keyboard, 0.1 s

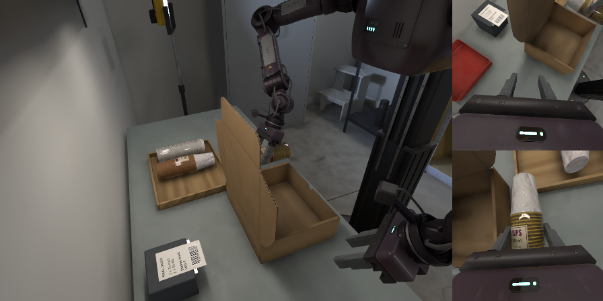R 88 561 769, -42 86 -30, -33 17 93, 66. L 199 432 283, -45 79 42, 68 0 73, 45. Base. Camera 647, -4 56 82, 100 6 0

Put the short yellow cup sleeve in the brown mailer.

R> d1 r15 s12 i2 j1 x5
